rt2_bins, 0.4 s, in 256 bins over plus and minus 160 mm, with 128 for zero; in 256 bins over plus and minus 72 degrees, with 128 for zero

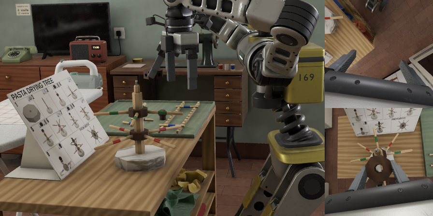R 384 7 1098, 50 -3 -87, -6 -100 0, 57. L 300 345 1135, 0 0 -100, -42 91 0, 110. Base. Camera 301 1658 1391, 4 -97 -24, -100 -3 -4

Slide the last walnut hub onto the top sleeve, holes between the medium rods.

0 133 128 128 128 128 128 146 128 128 128 128 128 128 0 128 128 128
